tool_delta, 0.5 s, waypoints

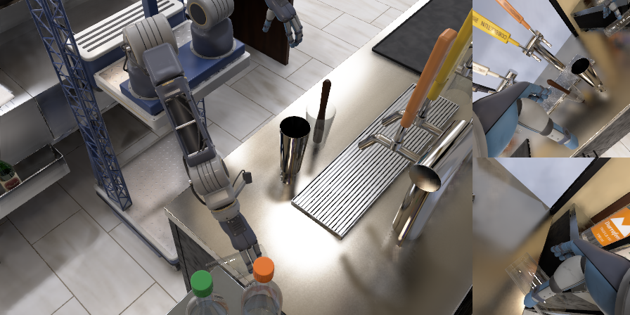R 7 960 518, 8 100 4, 51 -1 -86, 81, tips 12 -11 103, 18 89 104, 3 90 105, -11 90 102. L 102 743 1045, 0 100 0, -72 0 69, 81, tips 13 10 103, 18 -89 104, 3 -89 105, -11 -90 102. Camera 1059, -2 77 64, 100 2 0

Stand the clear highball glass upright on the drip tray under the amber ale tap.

R471495581500499501500t500501500i500500500r500500500 L500500500
